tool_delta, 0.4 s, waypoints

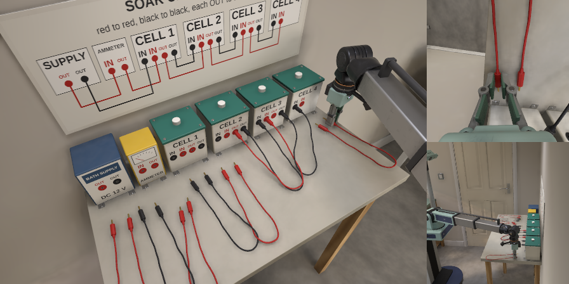R 372 611 678, 0 100 0, -78 0 -62, 11. Base. Camera 629, -4 72 70, 100 6 0

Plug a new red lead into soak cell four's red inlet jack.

R493515461500500506489
